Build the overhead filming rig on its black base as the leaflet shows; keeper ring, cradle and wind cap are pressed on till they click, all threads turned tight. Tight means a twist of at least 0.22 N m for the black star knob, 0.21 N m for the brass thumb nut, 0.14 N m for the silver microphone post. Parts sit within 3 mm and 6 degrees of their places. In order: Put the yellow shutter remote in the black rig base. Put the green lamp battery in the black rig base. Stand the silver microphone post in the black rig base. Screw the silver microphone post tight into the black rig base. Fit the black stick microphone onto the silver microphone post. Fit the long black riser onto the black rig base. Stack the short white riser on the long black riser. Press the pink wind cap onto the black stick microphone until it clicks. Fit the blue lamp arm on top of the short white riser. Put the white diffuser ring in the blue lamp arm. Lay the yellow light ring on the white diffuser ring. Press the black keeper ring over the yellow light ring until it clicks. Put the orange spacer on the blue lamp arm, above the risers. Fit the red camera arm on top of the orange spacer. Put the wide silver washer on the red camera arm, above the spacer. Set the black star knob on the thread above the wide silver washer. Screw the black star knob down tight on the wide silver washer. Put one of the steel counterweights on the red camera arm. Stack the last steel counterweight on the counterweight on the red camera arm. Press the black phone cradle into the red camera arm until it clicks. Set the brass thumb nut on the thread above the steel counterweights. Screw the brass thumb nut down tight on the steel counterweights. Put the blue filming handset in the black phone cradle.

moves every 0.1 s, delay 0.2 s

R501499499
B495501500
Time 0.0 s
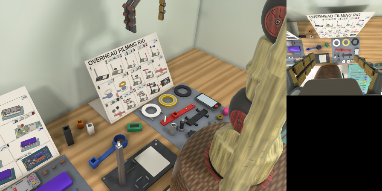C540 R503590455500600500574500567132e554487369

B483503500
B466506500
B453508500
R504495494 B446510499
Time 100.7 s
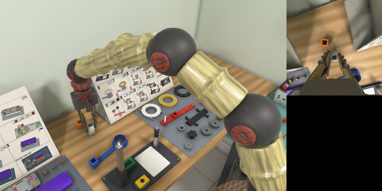C540 R444688426500600500589500545025e519568370

R513456481500509500500
R518452473499515500500
R521452468499521500500
R523454465499525500500
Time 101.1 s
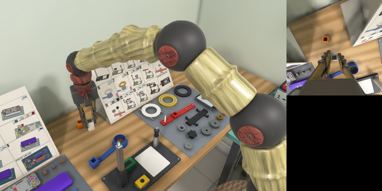C540 R446677423499600501592500540025e524561365

R524455463499527499500
R525457463499528499500
R525457463499529499500
R525458462498528499500
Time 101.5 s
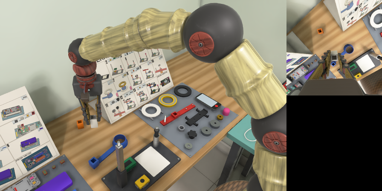C540 R454659409499600501600501509025e536548354

R525458461498528499500
R526460460499528499500
R527460459499529500500
R527461459499528500500
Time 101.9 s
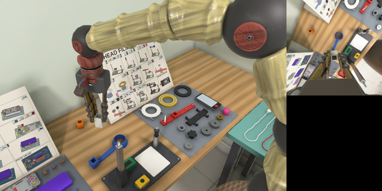C540 R464642394499600500596501470025e550539342

R527463459499526500500
R527467459499521499500
R526473461498516499500
R521485468
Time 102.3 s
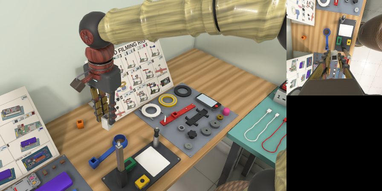C540 R473629380499600501580502440025e566534331

R515498477499503499500
R508510488
R503514495
R502510499499500500500
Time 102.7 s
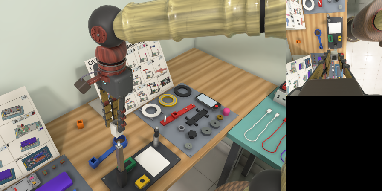C540 R482621365499600501568501427025e578532324

R502503500
hold
hold
hold
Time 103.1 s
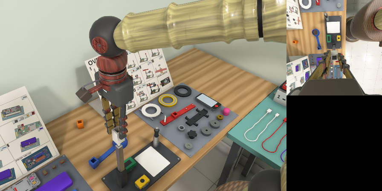C540 R483626364500600500568500426025e578533324

hold
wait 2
R501505500500501500500
R500511501500502500500
R500516501
